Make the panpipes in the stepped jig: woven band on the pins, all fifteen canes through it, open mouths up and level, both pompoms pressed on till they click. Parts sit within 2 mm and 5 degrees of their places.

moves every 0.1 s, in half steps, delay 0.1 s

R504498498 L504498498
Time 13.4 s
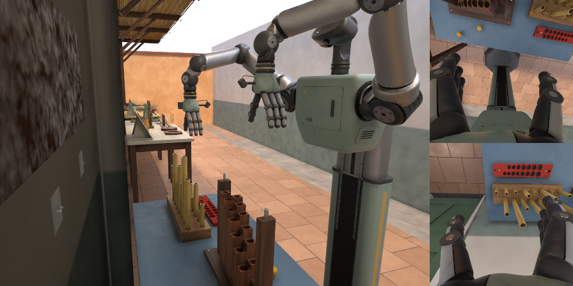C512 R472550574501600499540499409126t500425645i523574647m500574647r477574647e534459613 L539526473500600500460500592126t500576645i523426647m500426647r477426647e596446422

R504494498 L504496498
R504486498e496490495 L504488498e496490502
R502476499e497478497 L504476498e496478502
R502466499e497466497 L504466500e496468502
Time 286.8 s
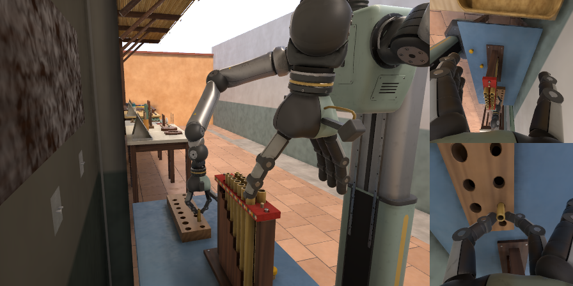C512 R485620508501600499595499532009t500485644i523599632m500512646r477599632e504494558 L532537356495599516405501469126t500576645i523426647m500426647r477426647e607450332

R501486502i500495504r500494504
R501470502t500503499i500495503
R502442504i500498501r500497502
R503416501t500503499i500498501r500498501
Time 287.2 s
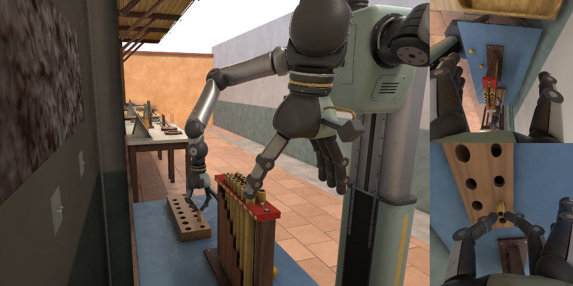C512 R485616508501600500595499532007t500485644i523593637m500510646r477592637e504492559 L532537356496599516405501470126t500576645i523426647m500426647r477426647e607450332

R507402490i500499501m500497499
R512400477t500502500i500498502m500497499r500498501
R513418475t500500501i500510492m500503501r500511491
R508460483r500512491
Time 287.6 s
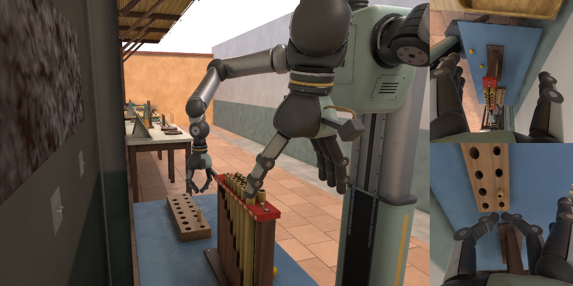C512 R487595505501600499595500532001t500488644i523592638m500507645r477591638e504482565 L532537356496599516405501470126t500576645i523426647m500426647r477426647e607450332

hold
Rr500503498
Rr500501499
Rt500499500m500502500
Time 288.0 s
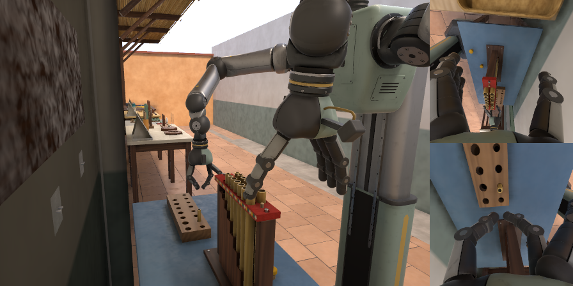C512 R487593504501600500595499532006t500487645i523602629m500510646r477602629e504480564 L532537356496599516405501470126t500576645i523426647m500426647r477426647e607450332

R500504509t500496500m500505500
R497510517t500492500m500508500
R492524521t500490500m500511500
R493540523t500490500m500510500
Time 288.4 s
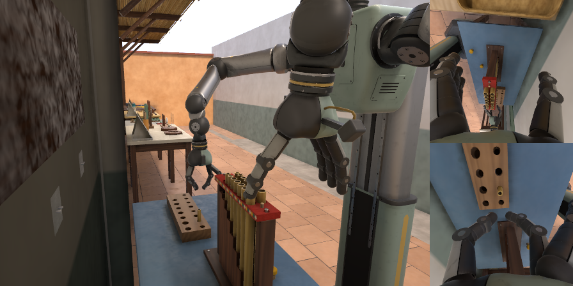C512 R486594506501600500595499532016t500483645i523602629m500516646r477602629e504481565 L532537356495599516405501470126t500576645i523426647m500426647r477426647e607450332

R497548517498500501500
R499548507m500503500
R501546502
R503544501
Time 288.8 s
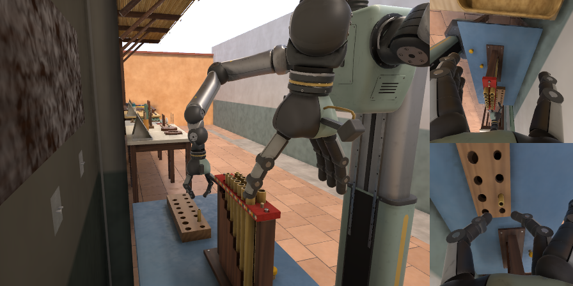C512 R485605508501600499595499532032t500475645i523602629m500524646r477602629e505486565 L532537356496599516405501469126t500576645i523426647m500426647r477426647e607450332

R503538501
R500530500
R501520502
hold
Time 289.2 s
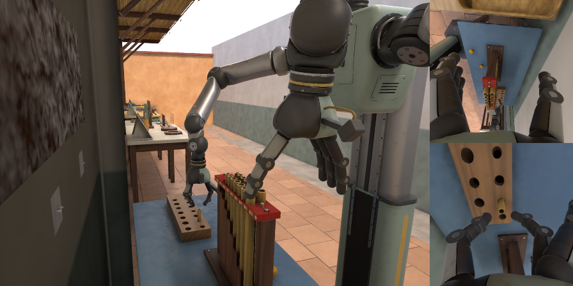C512 R485613508501600499595499532032t500474645i523602629m500524646r477602629e505491562 L532537356496599516405501470126t500576645i523426647m500426647r477426647e607450332

hold
hold
R504510498t500502500m500498500
R504524498t500506500m500495500
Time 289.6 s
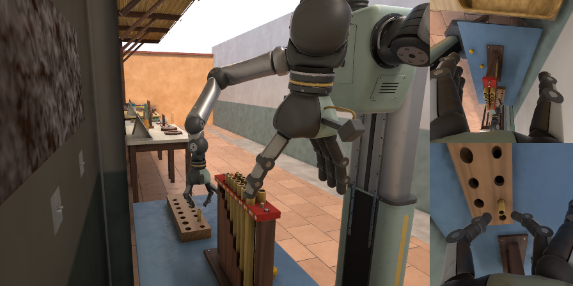C512 R485614508501600499595499532032t500474645i523602629m500524646r477602629e505491562 L532537356496599516405501470126t500576645i523426647m500426647r477426647e607450332

R504530498t500509500m500491500
R502526499t500511500m500489500
R503516501t500503499i500500501m500496499r500499501
R501504502501500502500t500506498i500496503m500492497r500497503
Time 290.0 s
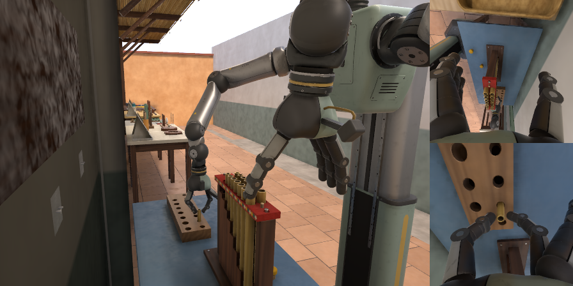C512 R486620508501600499595499532014t500483645i523602629m500515647r477602629e505495559 L532537356496599516405501469126t500576645i523426647m500426647r477426647e607450332

Rt500502500i500501500m500498500r500501500
R503498501t500500501m500500501r500501500
Rt500503499i500499501m500496499r500498502
R501496502t500504498i500494505m500493497r500494505
